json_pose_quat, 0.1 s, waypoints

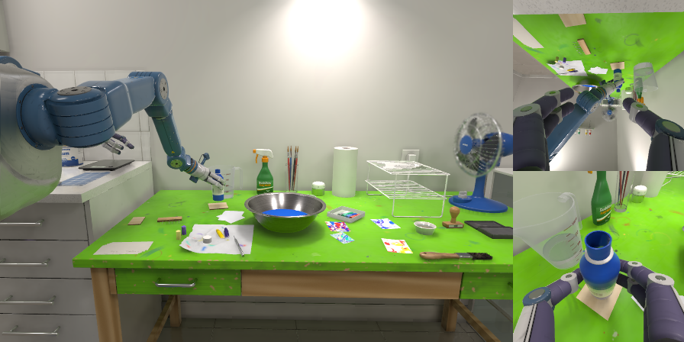R 764 -372 101, 60 -54 -59, -67 -74 0, 39, tips 0 -27 145, 12 30 147, -12 30 146. L 676 -28 269, -6 -81 -59, 100 -7 0, 70, tips 0 44 145, 12 -43 147, -12 -43 147. Camera -501 -579 419, 98 3 -20, 3 -100 0
{"right": {"position": [0.764, -0.372, 0.101], "rotation": [0.163, 0.834, -0.319, 0.420], "gripper": 0.039, "thumb": [0.000, -0.027, 0.145], "index": [0.012, 0.030, 0.147], "middle": [-0.012, 0.030, 0.146]}, "left": {"position": [0.676, -0.028, 0.269], "rotation": [0.308, 0.652, 0.607, -0.334], "gripper": 0.070, "thumb": [0.000, 0.044, 0.145], "index": [0.012, -0.043, 0.147], "middle": [-0.012, -0.043, 0.147]}}

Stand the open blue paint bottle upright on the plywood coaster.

{"right": {"position": [0.766, -0.371, 0.079], "rotation": [0.165, 0.832, -0.323, 0.421], "gripper": 0.025, "thumb": [0.000, 0.007, 0.129], "index": [0.012, 0.000, 0.136], "middle": [-0.012, 0.002, 0.136]}, "left": {"position": [0.677, -0.029, 0.269], "rotation": [0.310, 0.652, 0.607, -0.332]}}
